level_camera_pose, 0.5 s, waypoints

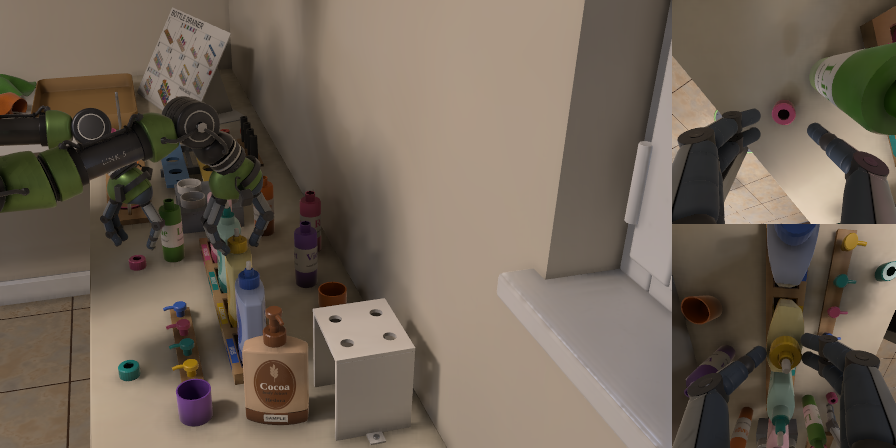R -166 648 1212, -2 100 -1, -91 -2 -41, 38, tips 0 -28 146, 12 26 147, -12 27 147. L -398 749 1406, -2 100 1, 95 2 -32, 51, tips 0 35 145, 12 -34 146, -12 -33 146. Base. Camera 812, 0 45 89, 100 0 0
R458662553498600499409498459038t500500500i500500500m500500500 L400687602498600501595502468051t500500500i500500500m500500500 B500500500

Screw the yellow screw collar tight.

R458662553498600499409498459012t500511500i500492500m500491500
